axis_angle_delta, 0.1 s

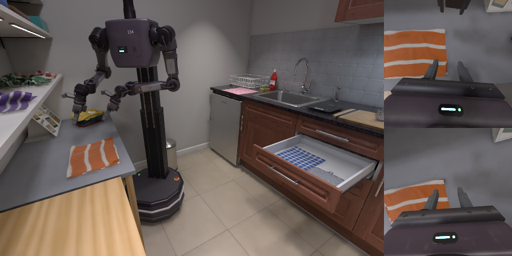R 313 -344 948, 25 -30 -92, -84 -54 -6, 47. L 221 -200 949, 37 -51 -78, -84 -54 -5, 47. Base. Camera 1257 608 1356, -90 -18 -39, -19 98 -2

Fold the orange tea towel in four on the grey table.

right position: 0.0 0.0 0.0; rotation: -0.49 -0.83 -0.28 0.1
left position: 0.0 0.1 0.0; rotation: -0.79 -0.61 -0.02 0.1
base: 0.6 -2.3 3.7
